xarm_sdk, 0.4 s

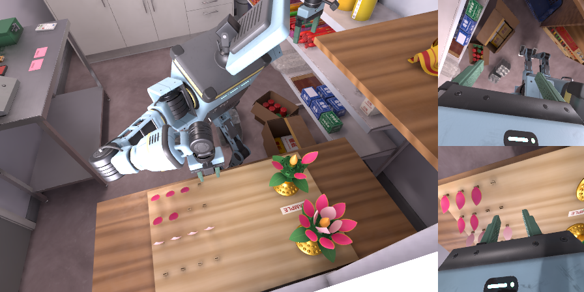R 379 -328 171, 4 -1 -100, 44 90 1, 47. L 213 362 341, 0 0 -100, 0 -100 0, 110. Base. Camera 737 -523 890, -49 34 -81, 65 76 -7
right.set_servo_cartesian([379.1, -327.8, 170.7, 179.6, 2.1, 153.8])
right.set_gripper_position(362)
left.set_servo_cartesian([212.8, 362.1, 340.9, 179.9, 0.0, 0.0])
left.set_gripper_position(850)
base.move(0.0, 0.0, 0.0)

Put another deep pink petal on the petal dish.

right.set_servo_cartesian([314.6, -395.3, 112.6, 180.0, 0.7, 154.4])
left.set_servo_cartesian([212.9, 362.1, 340.9, 180.0, 0.0, 0.0])
